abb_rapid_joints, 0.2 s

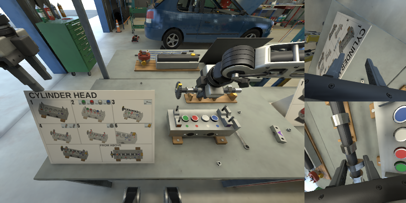R joints 115 54 -118 124 -112 65 -15, 464 -210 177, 49 0 -87, -87 0 -49, 37. L joints 124 71 -101 110 -72 106 -34, 371 330 298, 0 0 -100, 96 26 0, 50. Torso joints 426. Base. Head 0 47. Camera 121 -1 479, 68 0 -73, 0 -100 0
T_ROB_R: MoveAbsJ [114.5,54.4,-118.5,123.6,-111.7,65.4,-15.1], vmax, fine, tool0;
T_ROB_R: g_MoveTo 37.5;
T_ROB_L: MoveAbsJ [123.6,70.6,-100.6,110.1,-72.1,105.9,-33.8], vmax, fine, tool0;
T_ROB_L: g_MoveTo 49.7;
Set_torso [426.0];
Set_base [0.0,0.0,0.0];
Set_head [0.0,47.0];

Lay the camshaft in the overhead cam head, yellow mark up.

T_ROB_R: MoveAbsJ [118.0,52.6,-116.0,128.2,-104.4,70.2,-12.5], vmax, fine, tool0;
T_ROB_R: g_MoveTo 27.4;
T_ROB_L: MoveAbsJ [123.6,70.9,-100.6,110.3,-72.2,105.8,-33.8], vmax, fine, tool0;
Set_torso [427.0];
